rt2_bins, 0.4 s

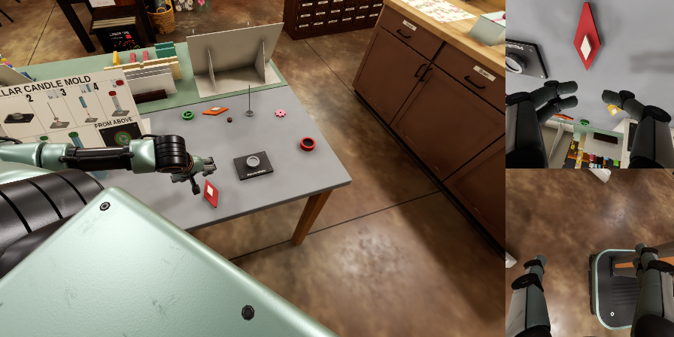R -110 -312 630, -60 16 -78, -2 98 22, 126, tips 0 -75 146, 12 74 147, -12 74 147. L 359 402 946, 34 19 -92, -78 60 -16, 31, tips 0 25 129, 12 -24 131, -12 -24 131. Base. Head 32 55. Camera 112 39 1553, 49 30 -82, 53 -85 0

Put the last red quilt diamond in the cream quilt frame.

0 128 128 128 128 128 128 0 128 128 128 128 128 128 128 128 128 129 121 126 126 131 128 192 128 128 128 128 128 128 128 128 128 128 128 128 128 128
